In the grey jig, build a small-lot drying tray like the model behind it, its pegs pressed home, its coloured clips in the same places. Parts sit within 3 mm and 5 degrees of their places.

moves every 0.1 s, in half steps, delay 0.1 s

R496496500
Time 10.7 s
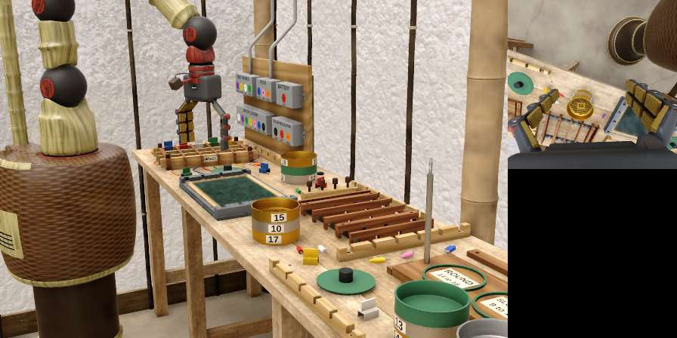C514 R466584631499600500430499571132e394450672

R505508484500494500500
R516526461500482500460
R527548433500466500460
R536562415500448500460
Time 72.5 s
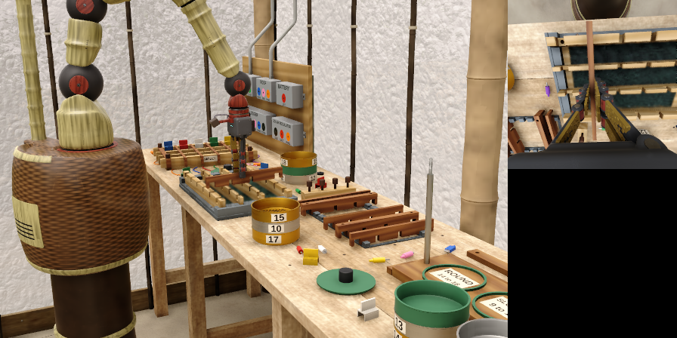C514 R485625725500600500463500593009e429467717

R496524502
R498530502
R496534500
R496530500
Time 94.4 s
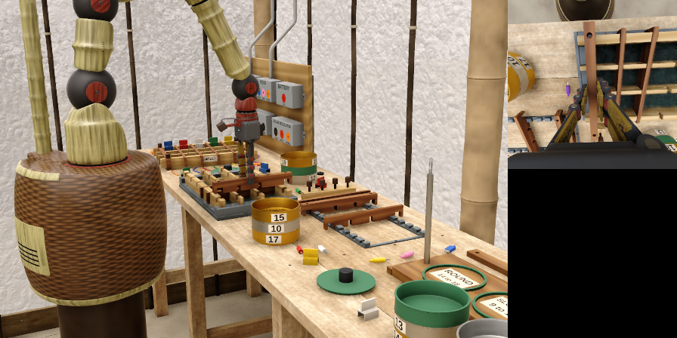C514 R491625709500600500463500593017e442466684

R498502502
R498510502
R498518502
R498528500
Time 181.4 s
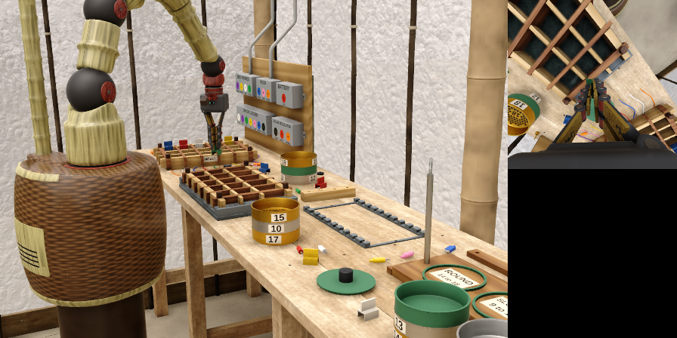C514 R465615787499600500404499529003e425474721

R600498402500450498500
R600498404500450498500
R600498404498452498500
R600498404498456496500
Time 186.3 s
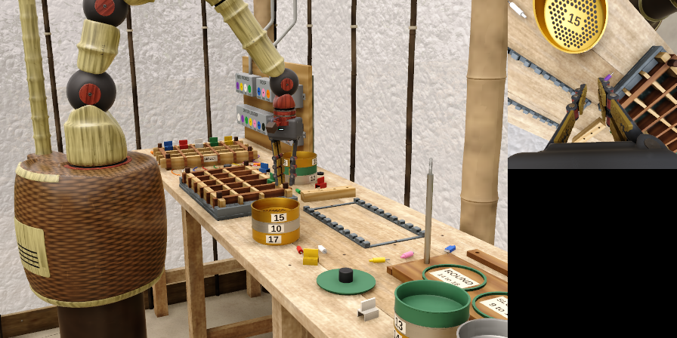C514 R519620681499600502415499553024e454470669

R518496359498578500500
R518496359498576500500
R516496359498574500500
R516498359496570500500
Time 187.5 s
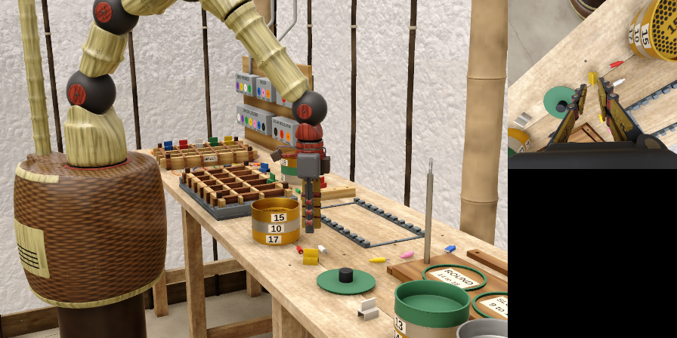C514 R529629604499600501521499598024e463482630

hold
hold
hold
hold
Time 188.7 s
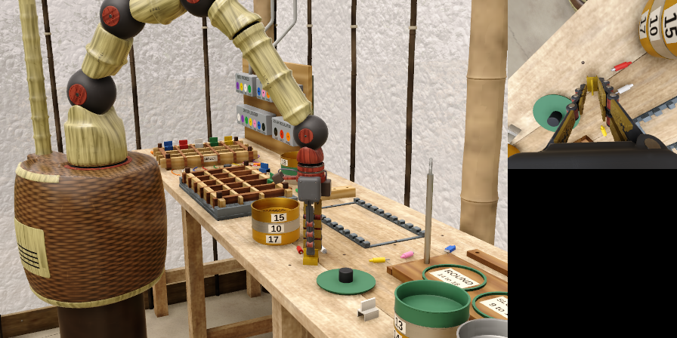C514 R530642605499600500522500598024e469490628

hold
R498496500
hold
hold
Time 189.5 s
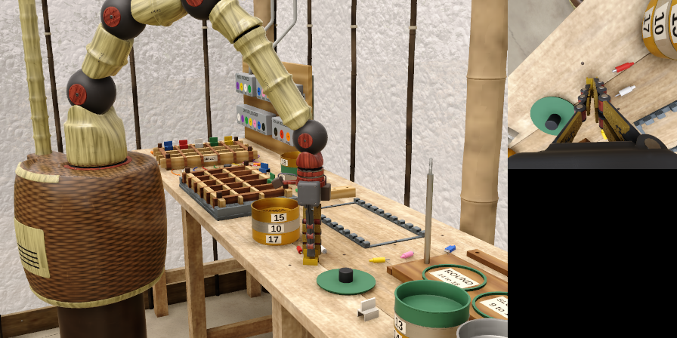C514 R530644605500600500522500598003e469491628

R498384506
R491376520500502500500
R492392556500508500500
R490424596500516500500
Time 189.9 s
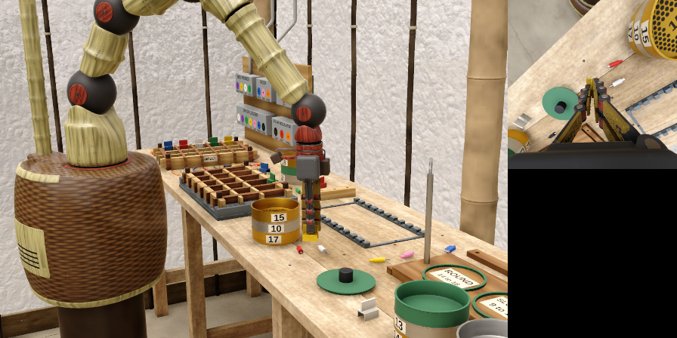C514 R529625606501600500522500597003e461479632

R487462626500522502500
R486486636502526502500
R484498637504528502500
R484498635504532500500
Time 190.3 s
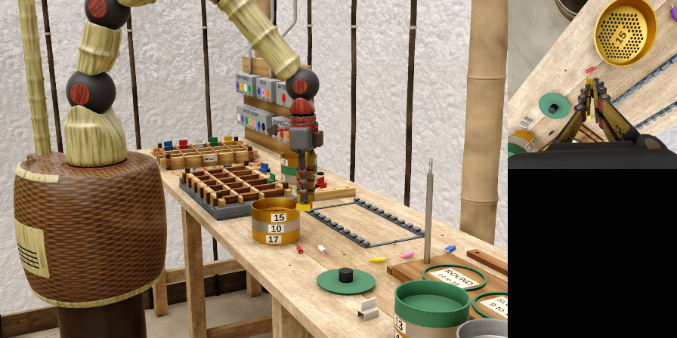C514 R527616628500600499536501593003e456471645

R482496635502534498500
R482496637502536498500
R482498639502538500500
R482498639504538500500
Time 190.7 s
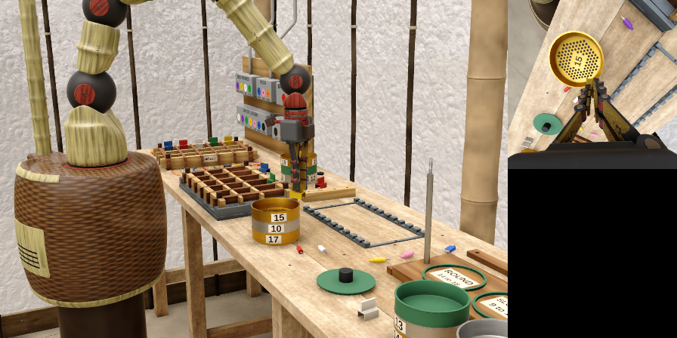C514 R525616655501600499556501583003e453468658

R484498639504538500500
R484498637504538500500
R484498637502536500500
R482498637502534500500
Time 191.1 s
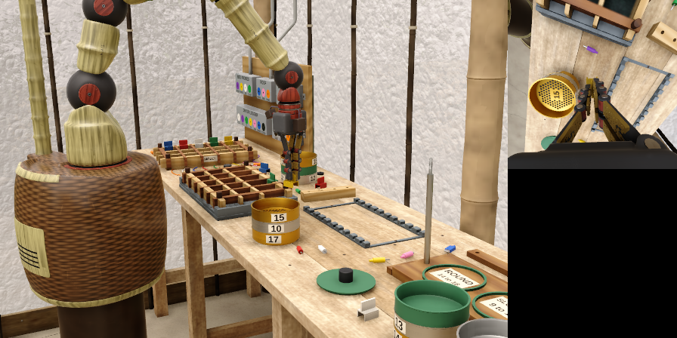C514 R522616683500600499576501565003e452468670

R482496639504532500500
R484498639504530500500
R484508633502526500500
R485522623502520500500
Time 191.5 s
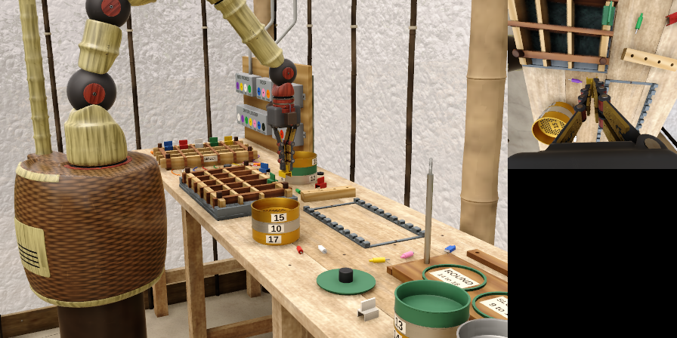C514 R519616714500600499589501545003e452471687

R488542588502512500500
R494550546504506498500
R497536514
R498512500
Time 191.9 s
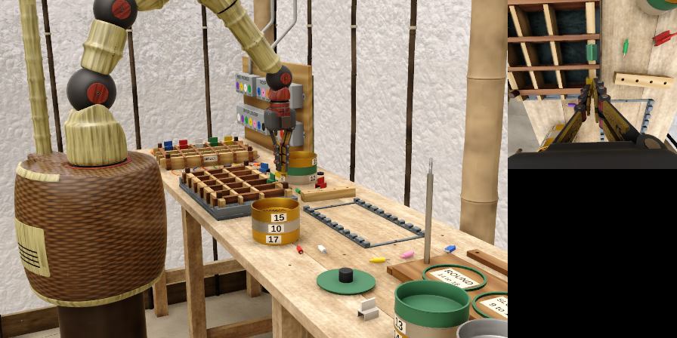C514 R517624729500600499593501538003e455477695

R498498498
hold
hold
hold
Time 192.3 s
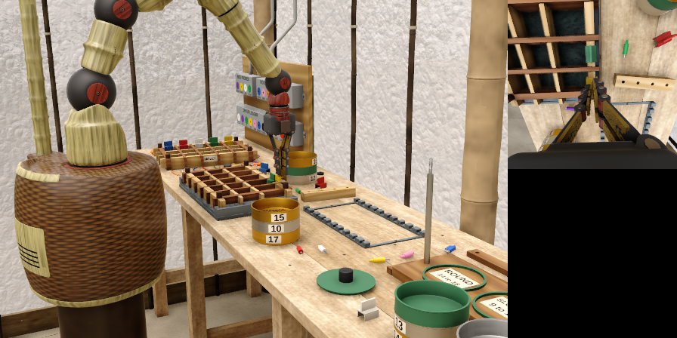C514 R517625729500600500593500538003e455477694

R498506500498500502500
R498514500
R498522500
R498522500
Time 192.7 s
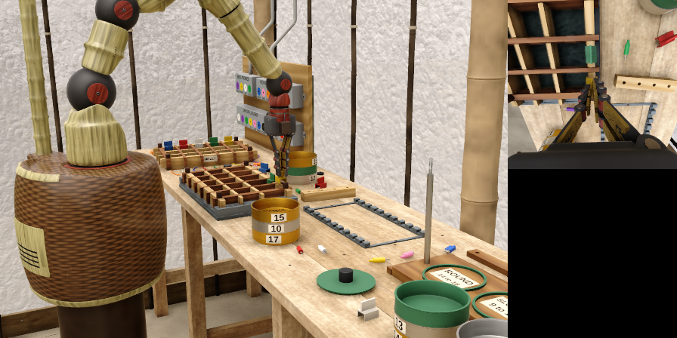C514 R517627729499600499593501538003e457479696

R498526500
R498526500
R498518500
R498506498
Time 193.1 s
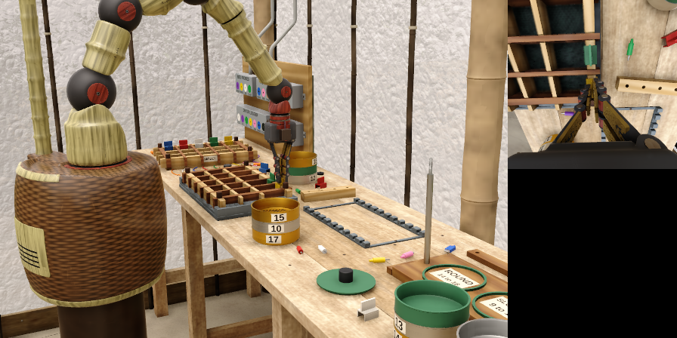C514 R517632729499600499593501538003e458482697

hold
hold
R498506498500500500510
R498506498500500500509
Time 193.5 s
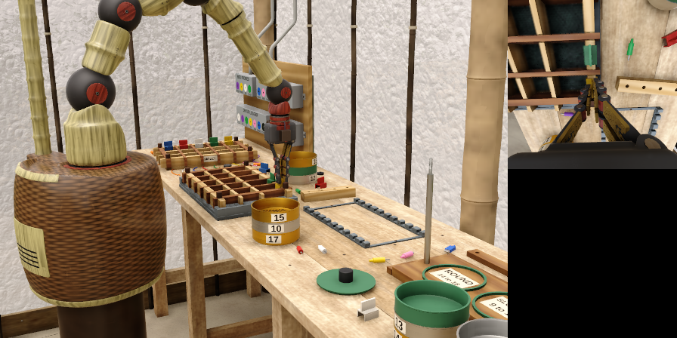C514 R517632729499600499593501538003e458482697

hold
hold
hold
hold
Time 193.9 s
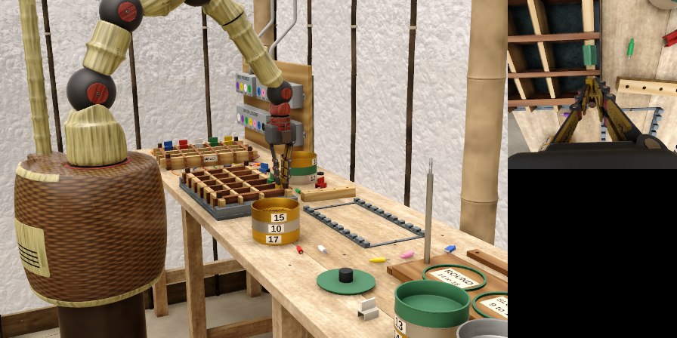C514 R517633729499600499593501538015e459483697

R496482496
R498446492
R505426466500496500509
R511432418500488500500
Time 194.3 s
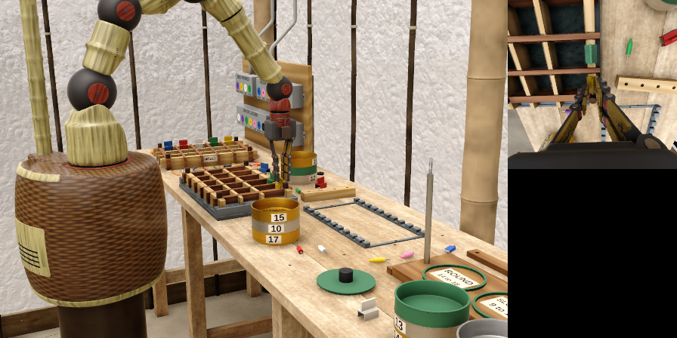C514 R518625727500600499592501538015e455477694

R515460377500480500500
R524480361500476500500
R526494359500472502500
R524500359498470502500
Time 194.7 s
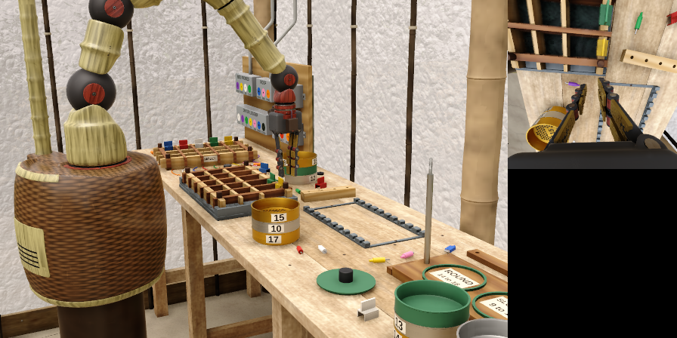C514 R521620705500600500586500550024e455473683

R522498359498466500500
R522496359498464498500
R522496359498462498500
R522498359496462500500
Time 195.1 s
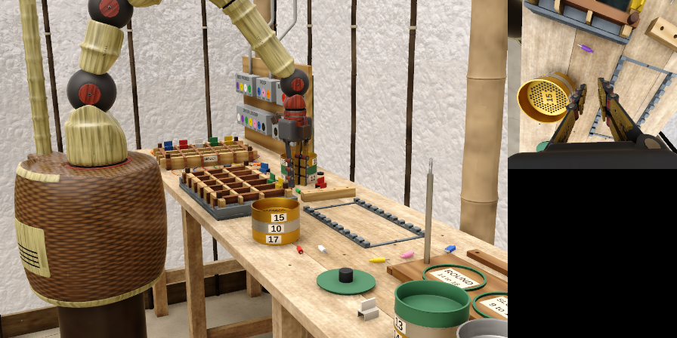C514 R527620673499600501570500571024e458472666

R522498359496460500500
R524496359496458500500
R522496359498456500500
R522496359498456498500
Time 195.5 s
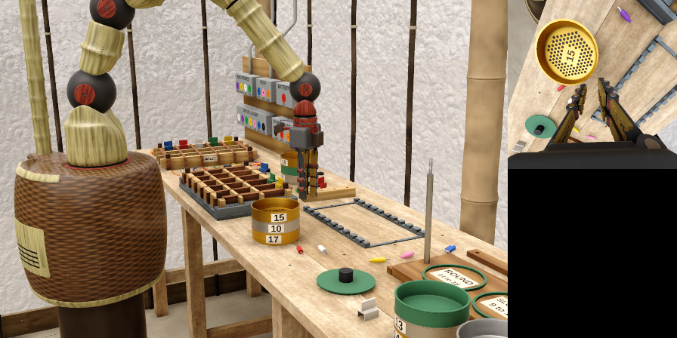C514 R532621645499600500547500588024e461474652

R522496359498456498500
R524496359496456498500
R524496361496456500500
R522498361498456500500
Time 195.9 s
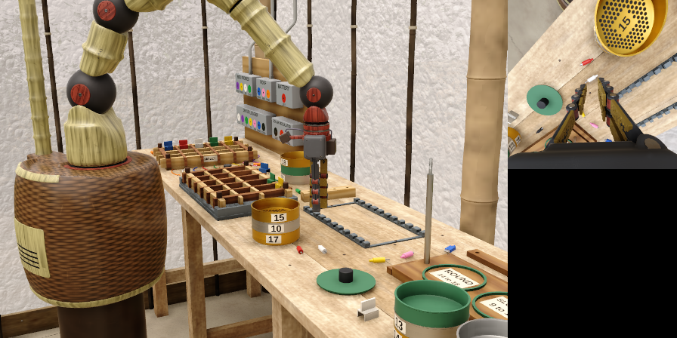C514 R537621617500600500518500598024e464478638

R522496359498458500500
R522498359498458500500
R522496361498460498500
R522496361498462498500
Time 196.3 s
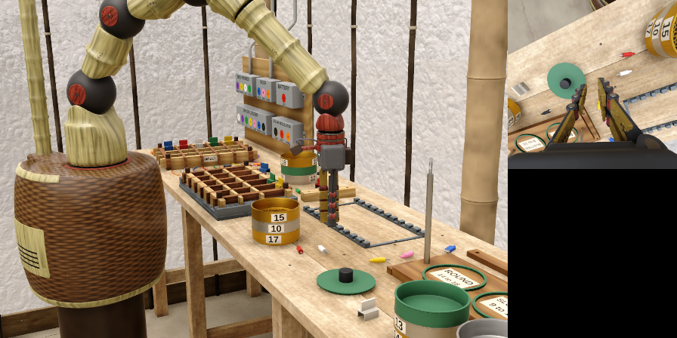C514 R541621593499600501493499600024e466483627

R522494361496464498500
R522496361496464500500
R522498361498468500500
R522498361498470500500
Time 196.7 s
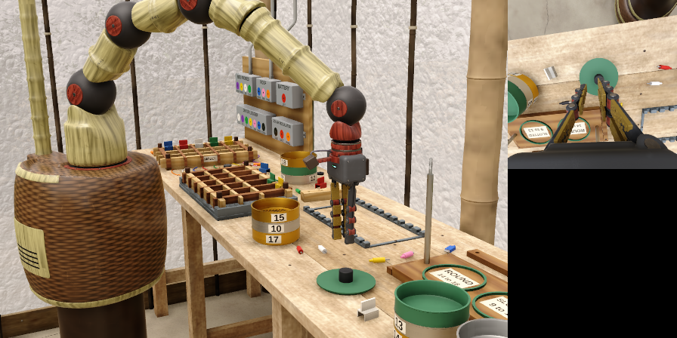C514 R547621561499600501465499594024e470497609

R520506365498474498500
R519522373498478498500
R514544401498484498500
R506560444
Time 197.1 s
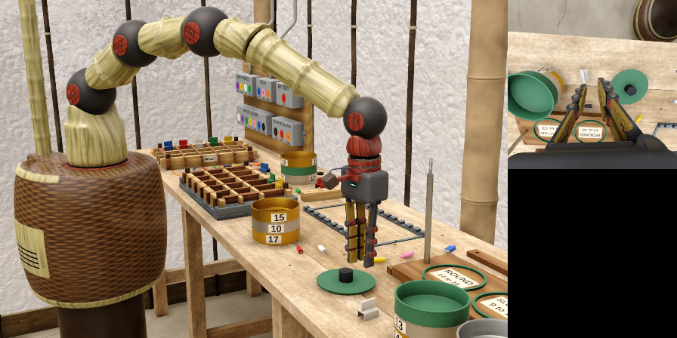C514 R551624538499600501452499588024e472511598

R501552480
R500524498
hold
R496496504
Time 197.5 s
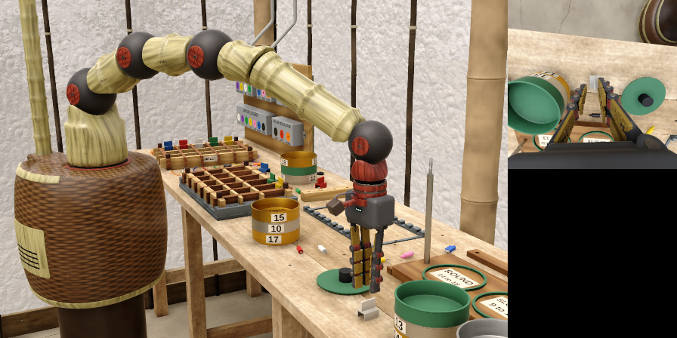C514 R552633533500600500450500587024e474523593

hold
R498502502
R500512506
R500528510500502500500
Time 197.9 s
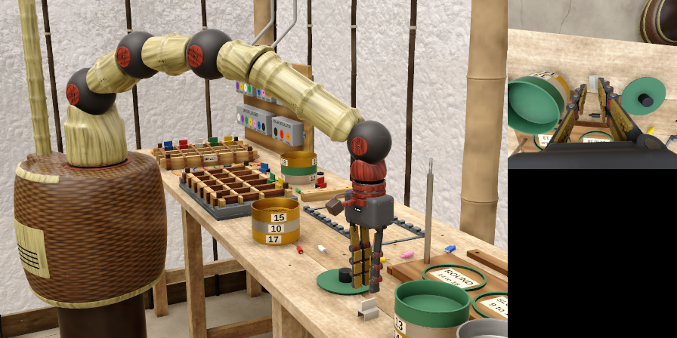C514 R552633533500600500450500587024e474523593

R498538510
R496540506500500500476
R498532500
R496524500
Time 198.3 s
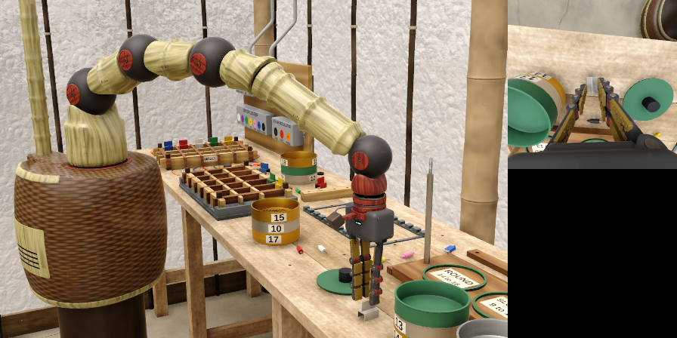C514 R552641535500600500450500587024e475527593

R496512500
hold
hold
R496496502
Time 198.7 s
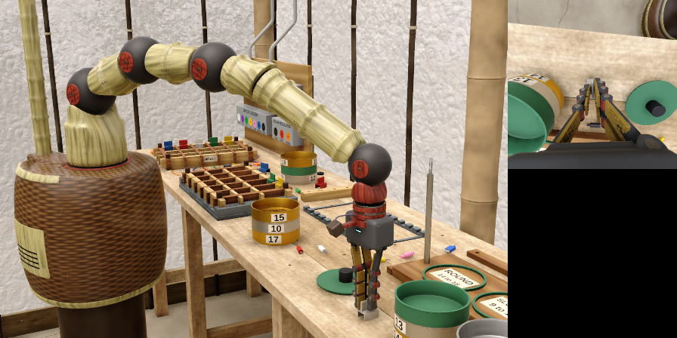C514 R552644535500600500450500587004e476529593

hold
hold
hold
hold
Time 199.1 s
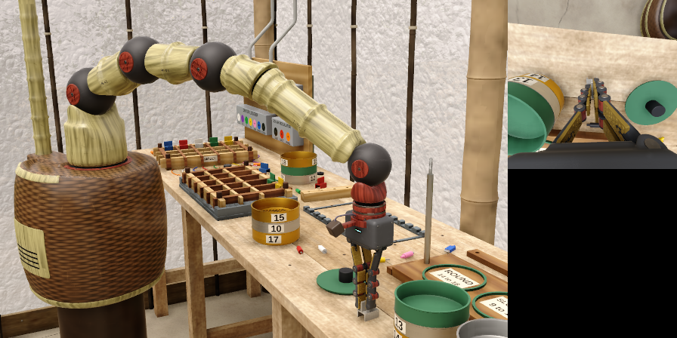C514 R552644535500600500450500587003e476529593

R494496502
hold
R494494502
hold
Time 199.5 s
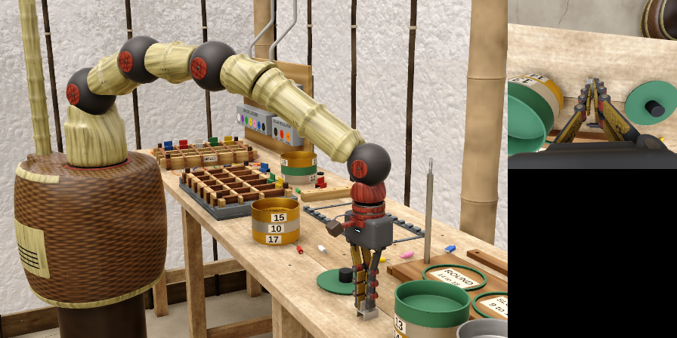C514 R551644535500600500450500587003e476529593

hold
hold
R496460500
R496420502
R496378508
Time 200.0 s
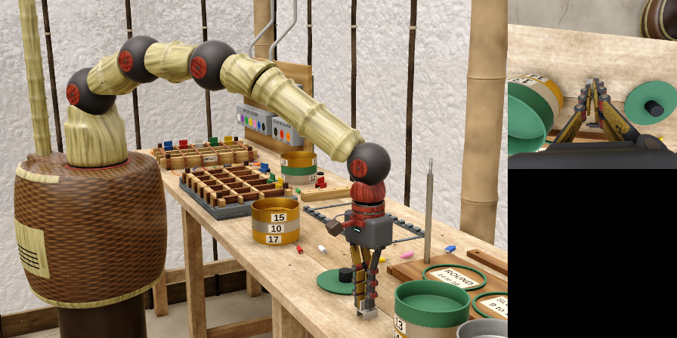C514 R551642535500600500450500587003e475528593

R489372528500498500500
R485394563500494500500
R478430603502488502500
R470468631502484502500
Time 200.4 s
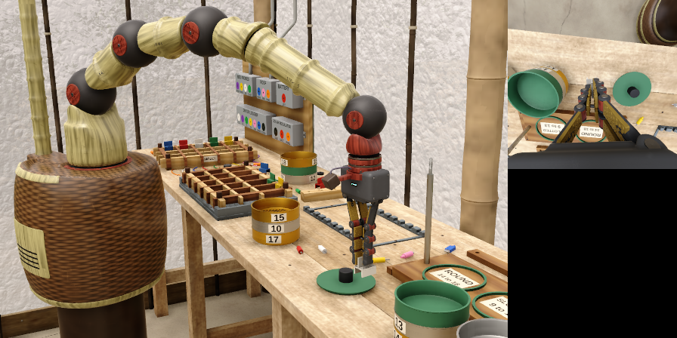C514 R550618543501600499448501586003e470503602

R470486637500482502500
R468496639502480500500
R468498639502478500500
R468496639502476500500
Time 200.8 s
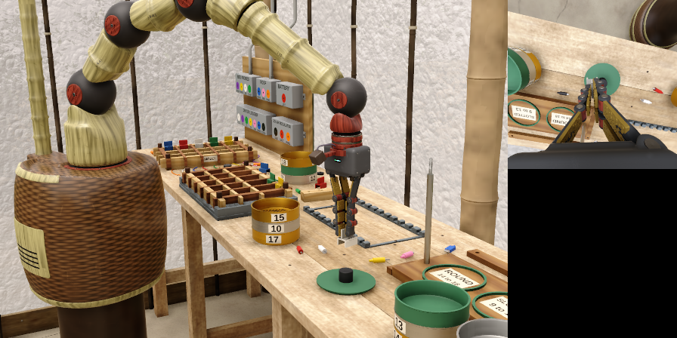C514 R544616570501600499438501578003e466487617

R468496639502474502500
R470496639502472502500
R470498639502472502500
R470498639502472500500
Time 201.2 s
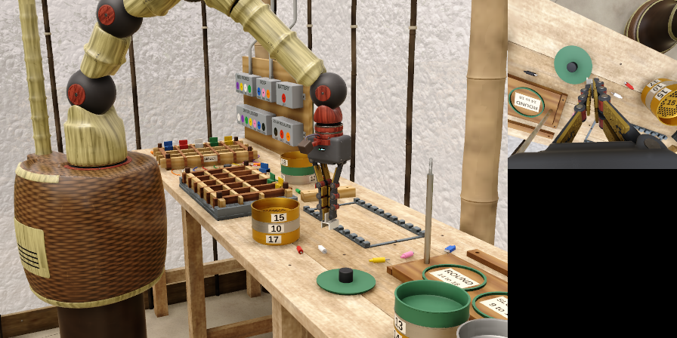C514 R538616598500600499424501565003e462478631

R468498639502470500500
R468496639502468500500
R468496639502468500500
R470496639502468500500
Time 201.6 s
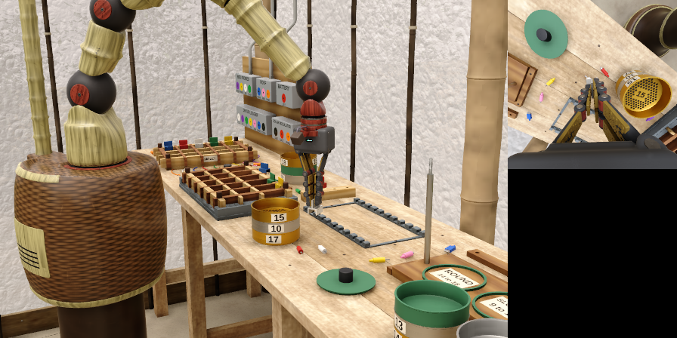C514 R532616626500600499413501548003e458472645

R470496639502468500500
R470496639502468500500
R470496639502468500500
R470498639502468502500
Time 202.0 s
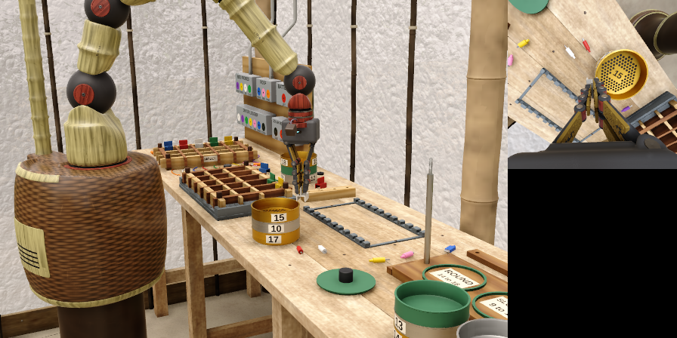C514 R526616654501600499404501528003e454468658

R470496641502470502500
R470496641504470500500
R470496641504470500500
R468496639502470500500
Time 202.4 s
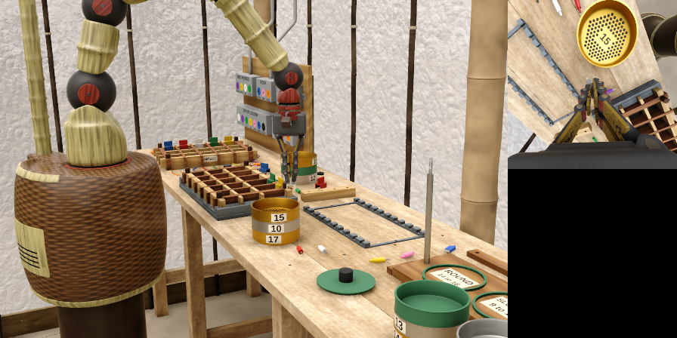C514 R521616678500600499400500510003e452467668

R470496639502470500500
R470496641502472500500
R470496641504474500500
R470496641502476500500
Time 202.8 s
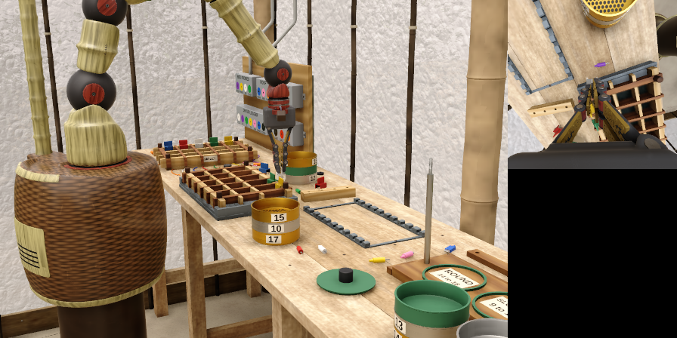C514 R515616706500600499401500489003e449468681

R470496641502476500500
R470496641502478500500
R470498641504480500500
R472506637504482500500
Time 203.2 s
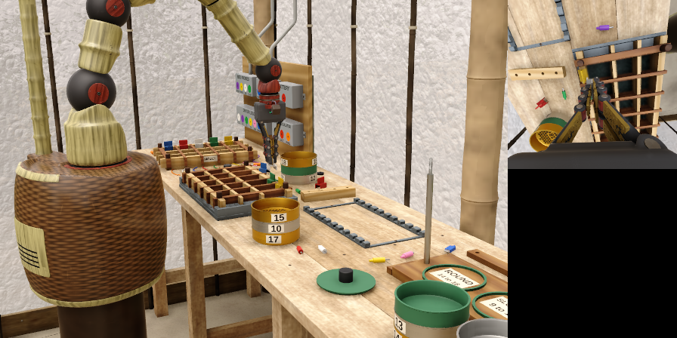C514 R509616734500600499404500473003e447471695

R475520627502484500500
R482540589502490500500
R492550550
R497538516504498500500
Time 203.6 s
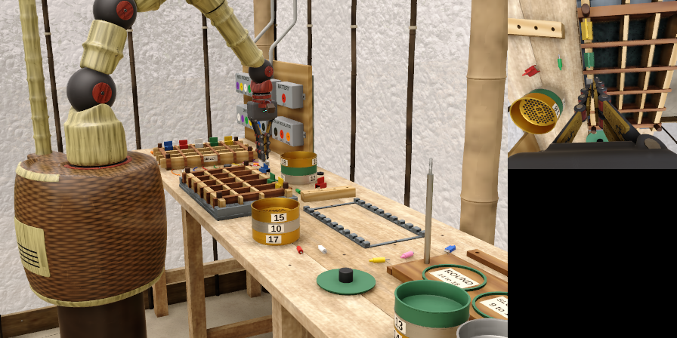C514 R504620758500600499407500463003e447477709

hold
hold
hold
hold
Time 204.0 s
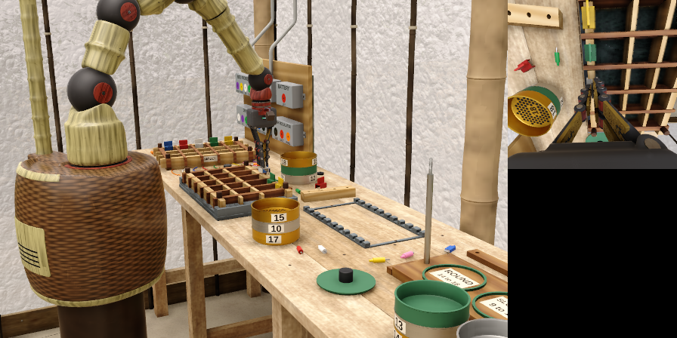C514 R503625761500600500407500462003e448480711

hold
R502498498
R504498496
R504498494
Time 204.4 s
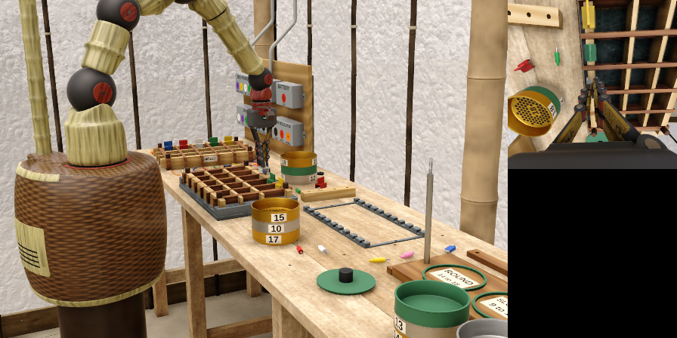C514 R504625761500600500407500462003e448481711

hold
hold
hold
R498504498
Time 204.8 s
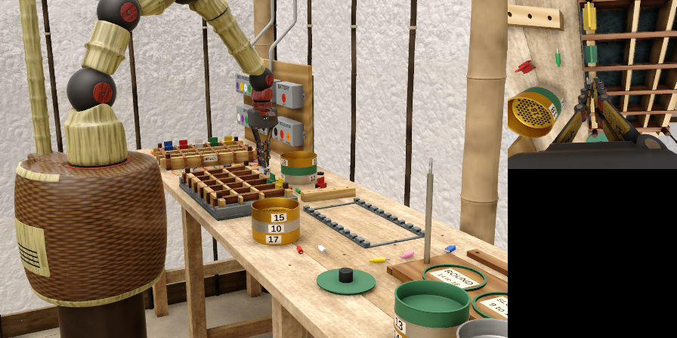C514 R504625760500600500407500462003e449481711

R500510498498500502500
R500518496
R500522498
R498528496
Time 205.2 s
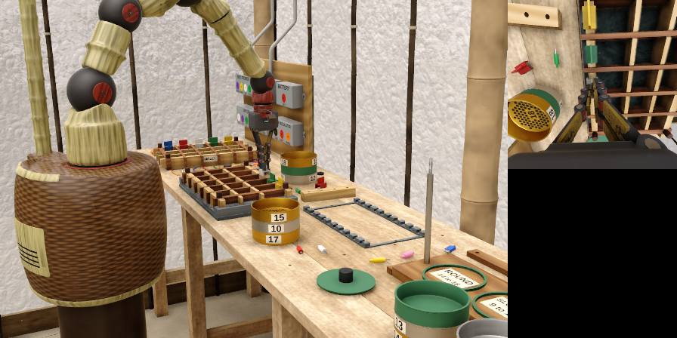C514 R504629760499600499407499462003e450483712

R498528498
R498518496
hold
hold
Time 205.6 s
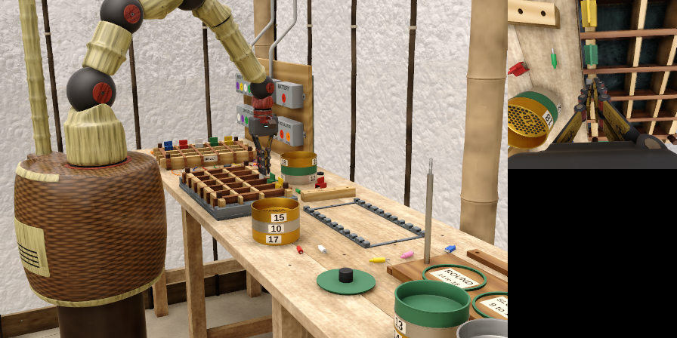C514 R504632760500600499407499463003e451485713

R498508498500500500510
R498508498500500500509
hold
hold
hold
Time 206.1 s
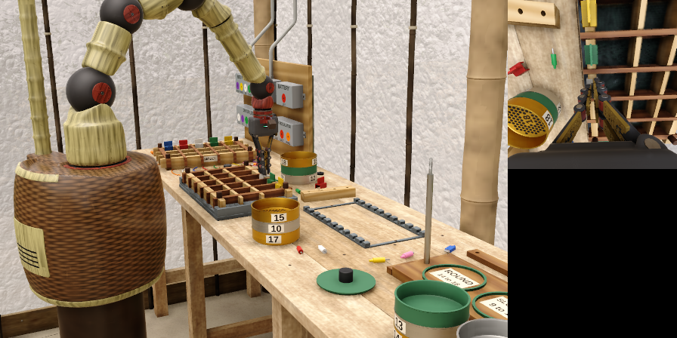C514 R504633760499600499407499463006e452486713

hold
R498480496
R500448496500502500500
R530426503502516500509
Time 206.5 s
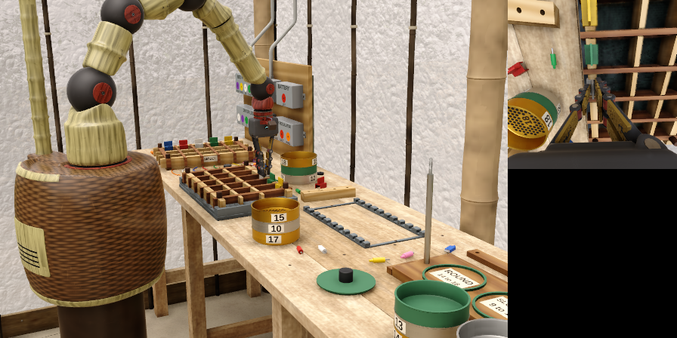C514 R504631760499600499407499463015e450483712

R574432513502542500500
R609458521500566500500
R621484523500580500500
R617496521500586500500
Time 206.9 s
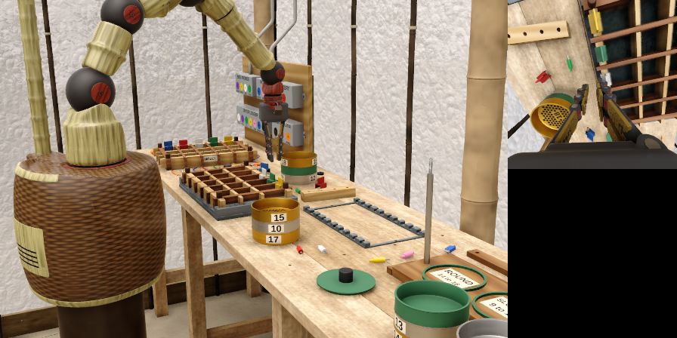C514 R517620763500600500401500487019e454484711

R613498519500590498500
R611504521502584498500
R611524521502576498500
R591544516502556498500
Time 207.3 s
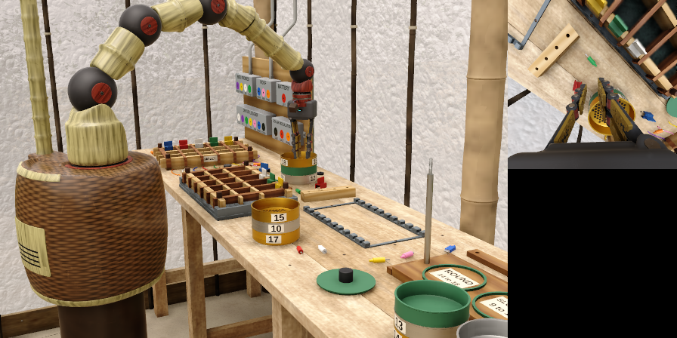C514 R540621768499600499411499545024e467498714

R554560510500530498500
R520552503500510496500
R500526500
hold
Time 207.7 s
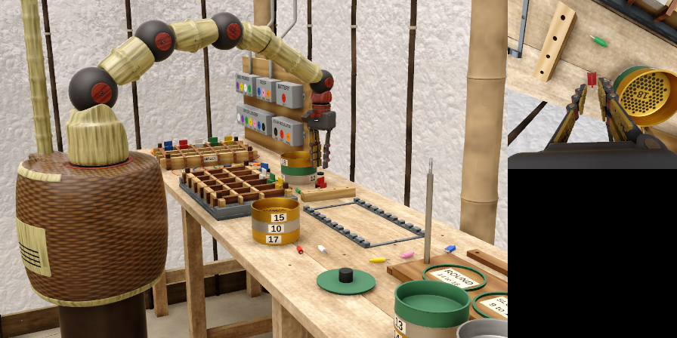C514 R554632770499600499426500567024e476514717

hold
hold
hold
hold
